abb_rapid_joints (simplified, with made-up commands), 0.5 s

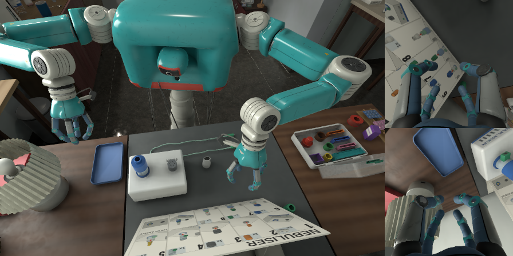R joints 72 74 -58 131 74 -84 47, 437 -260 217, 42 2 -91, 82 43 39, 29, tips 0 -21 123, 22 0 123, 0 21 123, -22 0 123. L joints 71 62 -65 112 -108 83 -95, 495 252 152, 31 3 -95, -89 -34 -30, 58, tips 0 36 123, 36 0 123, 0 -36 123, -36 0 124. Torso joints 437. Base. Camera 738 112 696, -60 -4 -80, -8 100 0
T_ROB_R: MoveAbsJ [72.3,74.3,-57.7,130.5,74.4,-84.0,47.5], v10, fine, tool0;
T_ROB_R: g_MoveTo 29.1;
T_ROB_R: Set_thumb [0.0,-21.4,123.2];
T_ROB_R: Set_index [21.5,0.0,123.1];
T_ROB_R: Set_middle [0.0,21.0,122.7];
T_ROB_R: Set_ring [-21.5,0.0,122.9];
T_ROB_L: MoveAbsJ [71.4,62.4,-64.7,111.7,-108.3,83.2,-95.2], v10, fine, tool0;
T_ROB_L: g_MoveTo 58.0;
T_ROB_L: Set_thumb [0.0,35.8,123.4];
T_ROB_L: Set_index [36.2,0.0,123.1];
T_ROB_L: Set_middle [0.0,-35.6,122.9];
T_ROB_L: Set_ring [-36.4,0.0,123.5];
Set_torso [436.5];
Set_base [0.0,0.0,0.0];

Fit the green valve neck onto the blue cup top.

T_ROB_R: g_MoveTo 29.6;
T_ROB_R: Set_thumb [0.0,-21.6,123.3];
T_ROB_R: Set_index [21.3,0.0,123.1];
T_ROB_R: Set_middle [0.0,21.4,122.8];
T_ROB_R: Set_ring [-21.1,0.0,123.2];
T_ROB_L: MoveAbsJ [59.5,75.6,-63.3,111.0,-115.9,71.6,-87.2], v300, fine, tool0;
T_ROB_L: g_MoveTo 58.2;
T_ROB_L: Set_thumb [0.0,36.0,123.4];
T_ROB_L: Set_index [36.2,0.0,123.5];
T_ROB_L: Set_middle [0.0,-35.1,122.5];
T_ROB_L: Set_ring [-36.3,0.0,123.6];
Set_base [0.2,0.0,0.0];
